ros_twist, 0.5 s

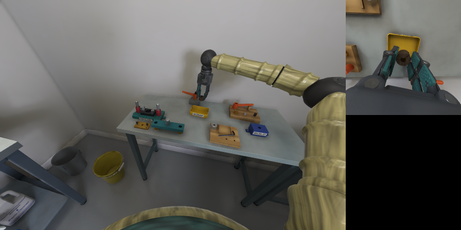R 811 -279 1005, 0 0 -100, 60 80 0, 34. Camera 136 -10 1384, 78 -8 -62, -10 -99 0

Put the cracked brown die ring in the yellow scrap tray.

twist: {linear: {x: 0.001, y: -0.003, z: -0.160}, angular: {x: 0.00, y: 0.00, z: 0.00}}
gripper: {position: 0.000}
